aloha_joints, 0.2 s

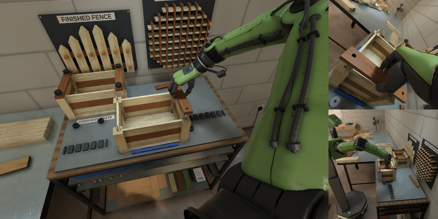R joints -41 122 86 45 68, 492 -397 1071, 13 0 -99, 39 92 6, 33, tips 15 21 125, 24 69 126, 6 70 126, -10 43 55. Torso joints 766. Base. Head -35 47. Camera 115 -47 1521, 56 -39 -73, -58 -82 0
[-0.718, 2.132, 1.500, 0.787, 1.192, 0.35, 0.015, 0.021, 0.125, 0.024, 0.069, 0.126, 0.006, 0.070, 0.126, -0.010, 0.043, 0.055, 0.766, 0.000, 0.000, 0.000, -0.614, 0.819]

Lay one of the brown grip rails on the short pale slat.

[-0.723, 2.125, 1.508, 0.766, 1.176, 0.19, 0.016, 0.034, 0.122, 0.023, 0.062, 0.124, 0.006, 0.064, 0.124, -0.010, 0.043, 0.055, 0.766, 0.000, 0.000, 0.000, -0.613, 0.819]
